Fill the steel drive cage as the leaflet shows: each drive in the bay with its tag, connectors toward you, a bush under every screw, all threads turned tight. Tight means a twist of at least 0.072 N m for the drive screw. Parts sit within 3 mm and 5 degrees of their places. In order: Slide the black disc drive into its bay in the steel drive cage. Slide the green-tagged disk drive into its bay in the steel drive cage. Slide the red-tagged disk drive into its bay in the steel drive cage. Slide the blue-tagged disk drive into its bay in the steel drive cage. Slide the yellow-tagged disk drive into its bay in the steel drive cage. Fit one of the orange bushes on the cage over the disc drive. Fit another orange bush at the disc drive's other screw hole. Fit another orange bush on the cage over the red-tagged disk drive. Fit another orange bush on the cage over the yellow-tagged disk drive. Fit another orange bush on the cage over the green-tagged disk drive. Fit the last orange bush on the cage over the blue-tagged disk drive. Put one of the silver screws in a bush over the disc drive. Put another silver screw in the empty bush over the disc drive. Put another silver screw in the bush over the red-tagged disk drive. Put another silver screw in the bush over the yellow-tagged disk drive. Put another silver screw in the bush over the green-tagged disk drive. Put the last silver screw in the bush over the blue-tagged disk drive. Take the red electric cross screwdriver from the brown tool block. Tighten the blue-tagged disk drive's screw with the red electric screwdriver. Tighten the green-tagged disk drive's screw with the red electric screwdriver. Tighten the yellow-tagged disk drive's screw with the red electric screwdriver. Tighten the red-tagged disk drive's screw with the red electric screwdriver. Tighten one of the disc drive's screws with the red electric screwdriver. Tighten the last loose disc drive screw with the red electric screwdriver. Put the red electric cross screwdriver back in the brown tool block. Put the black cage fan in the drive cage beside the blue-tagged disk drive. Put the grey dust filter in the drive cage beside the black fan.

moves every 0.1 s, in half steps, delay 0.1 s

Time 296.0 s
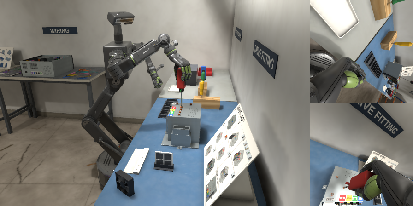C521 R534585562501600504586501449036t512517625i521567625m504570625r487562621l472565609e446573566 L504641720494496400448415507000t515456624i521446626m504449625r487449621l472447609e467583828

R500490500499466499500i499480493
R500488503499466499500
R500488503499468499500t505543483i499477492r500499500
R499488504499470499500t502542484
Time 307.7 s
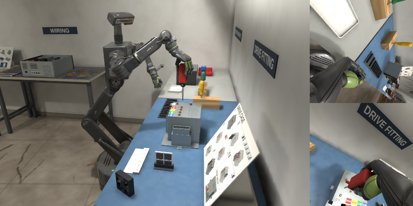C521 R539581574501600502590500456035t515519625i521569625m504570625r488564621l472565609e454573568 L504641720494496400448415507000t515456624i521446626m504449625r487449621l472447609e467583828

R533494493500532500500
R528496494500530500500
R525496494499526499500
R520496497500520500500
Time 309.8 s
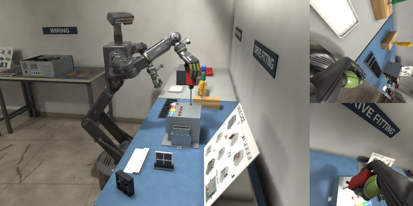C521 R548584572504600502573499432035t514518625i521568625m504569624r488563621l472565609e464573571 L504641721494495400448415507000t515456624i521446626m504449625r487449621l472447609e467583828

hold
hold
hold
hold
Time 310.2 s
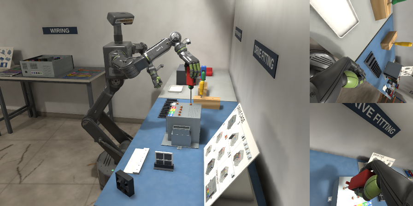C521 R548584572503600502573499432035t512518624i522567624m505570624r488563621l472565609e464573571 L504641721494495400448415507000t515456624i521446626m504449625r487449621l472447609e467583828

Rt505543484i498480493r501495498
hold
hold
hold
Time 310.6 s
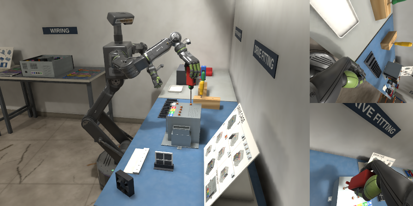C521 R548585572503600502573499432035t512518624i520567624m505569624r488563621l472565609e464574571 L504641721494495400448415507000t515456624i521446626m504449625r487449621l472447609e467583828

hold
hold
Rt505543485i500480494m500485495
hold
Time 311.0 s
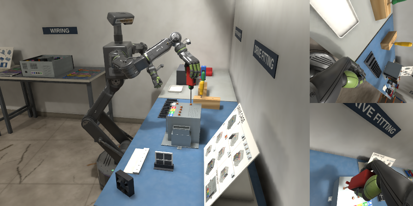C521 R549585572503600502573499432035t513518624i520567624m505569624r488563621l472565609e464574571 L504641721494495400448415507000t515456624i521446626m504449625r487449621l472447609e467583828

hold
Rt505544484
hold
hold
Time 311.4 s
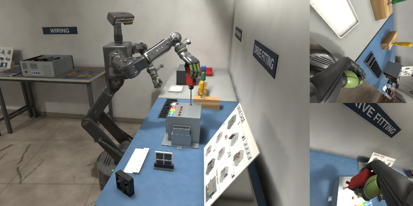C521 R549585572503600502573499432035t514518625i521568625m505569624r488563620l472565609e464574571 L504641720494495400448415507000t515456624i521446626m504449625r487449621l472447609e467583828

hold
hold
hold
hold
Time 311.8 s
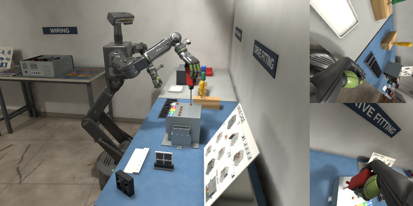C521 R549585572503600502573499432035t514518625i521568625m505569624r488563620l472565609e464574571 L504641720494495400448415507000t515456624i521446626m504449625r487449621l472447609e467583828

hold
hold
hold
hold
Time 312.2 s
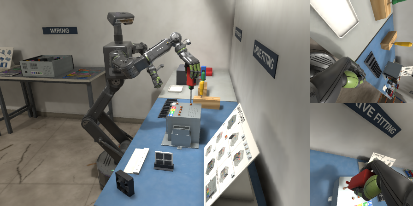C521 R549585572503600502573499432035t514518625i521568625m505569624r488563620l472565609e464574571 L504641720494495400448415507000t515456624i521446626m504449625r487449621l472447609e467583828

Rt506544484
hold
hold
hold
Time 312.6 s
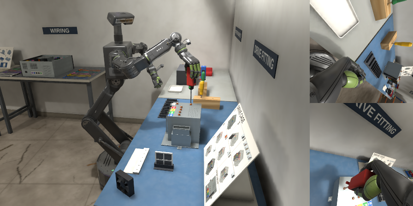C521 R549585572503600502574499432035t513518624i521568625m505570625r488563621l472565609e464574571 L504641720494495400448415507000t515456624i521446626m504449625r487449621l472447609e467583828

Rt509543484r500496499
hold
Rt519543484m499482493
hold
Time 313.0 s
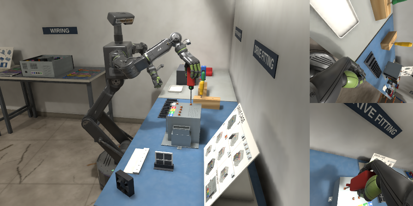C521 R549585573503600502574499433035t504519623i522566625m506572625r487564621l472565609e464574571 L504641721494495400448415507000t515456624i521446626m504449625r487449621l472447609e467583828

Rt522544484m498481493r501495498
R494506494500496503500t523544484
R496500496500482503500
R496498496500472503500t523544483
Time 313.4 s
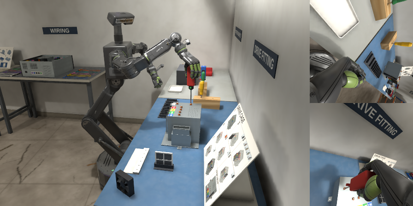C521 R549585572503600502577499436035t505518624i522566625m505572625r488563621l472565609e463574571 L504641720494495400448415507000t515456624i521446626m504449625r487449621l472447609e467583828

R497496497500468500500
R497494497500468500500
R497492500500468500500i498479492m500484494r500499500
R499492501500468500500
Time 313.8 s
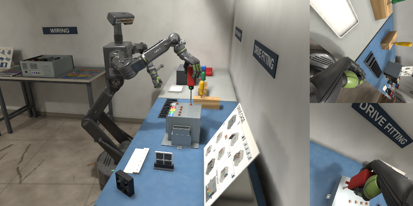C521 R548585572502600502590500457036t516518625i522568625m504570625r488560619l472565609e460574570 L504641720494496400448415507000t515456624i521446626m504449625r487449621l472447609e467583828

R500490503499466499500
R499488504499468499500t506543484i499476492r500501501
R499488504500474500500t502541484r500502501
R499488504500478500500
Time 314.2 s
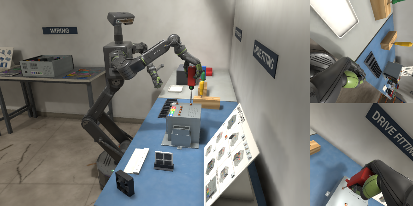C521 R549585572501600502599499483034t524520624i520571625m504569624r488558619l472565609e459574570 L504641720494496400448415507000t515456624i521446626m504449625r487449621l472447609e467583828

R496488504499480499500t498540485i501474491r500505502
R496490504500486500500
Rt496539485
Rt495539485
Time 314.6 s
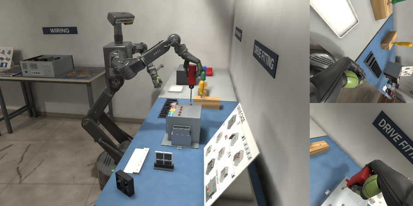C521 R549583572501600502600499498034t525521624i519571626m503569625r488558620l472565609e460574570 L504641720494496400448415507000t515456624i521446626m504449625r487449621l472447609e467583828

hold
hold
R497494503500504500500t496539485r500502501
R497490503500510500500e497494500
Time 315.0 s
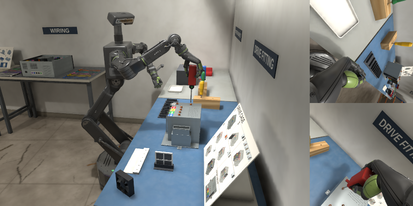C521 R549584572501600502600499498034t521521624i520571626m503570625r488560621l472565609e460574570 L504641720494496400448415507000t515456624i521446626m504449625r487449621l472447609e467583828

R497484503500516500500e499490501
R499480504499518499500t497540485m501483493
R510476524500516500500
R528470551500510500500
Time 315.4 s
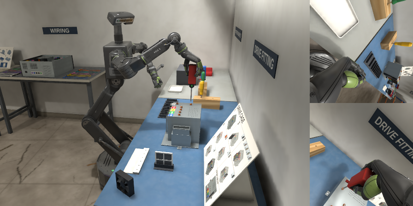C521 R549582572501600502599499488035t518520624i520571626m503571625r488561621l472565609e460573570 L504641720494496400448415507000t515456624i521446626m504449625r487449621l472447609e467583828

R545476574499506501500
R551488585499504501500
R553502591500504500500
R553514588500504500500
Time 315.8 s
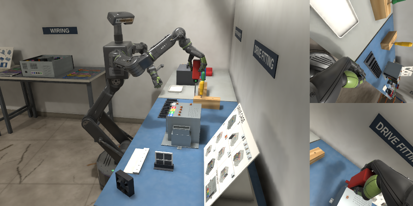C521 R558578586500600502598500482035t516520625i520570625m504571625r487561621l472565609e472571575 L504641720494496400448415507000t515456624i521446626m504449625r487449621l472447609e467583828

R552522586500504500500e556498540
R552526586500504500500
R551524585t499541485i500476492r501499499
R551526585500504500500
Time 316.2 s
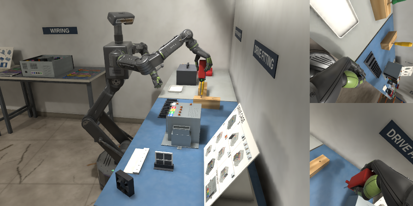C521 R570583605500600503598501479035t516520625i520570625m504571625r487562621l472565609e485572584 L504641720494496400448415507000t515456624i521446626m504449625r487449621l472447609e467583828

R552526586
R552526586499504499500r501496499
R552526584499504499500
R552526584500504500500
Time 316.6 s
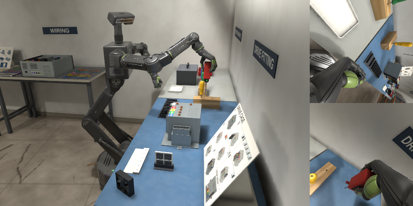C521 R584591625500600502597501475035t513519625i520569625m504571625r487562621l472565609e499573600 L504641720494496400448415507000t515456624i521446626m504449625r487449621l472447609e467583828

R551526582500504500500e545492579
R551526585500504497500
R546524578500504497500
R541524569500504500500t503542484
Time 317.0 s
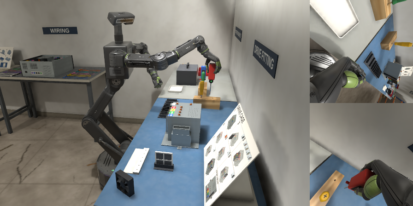C521 R595597641499600503596501473035t513519625i520569625m504571625r488562621l472565609e507572613 L504641720494495400448415507000t515456624i521446626m504449625r487449621l472447609e467583828

R530522547
R514524525
R503520506
hold
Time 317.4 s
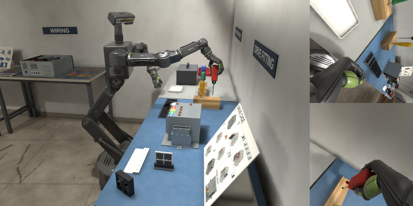C521 R602603653499600503596502471035t514519625i520569625m504571625r488562621l472565609e511573627 L504641721494495400448415507000t515456624i521446626m504449625r487449621l472447609e467583828

hold
hold
hold
hold
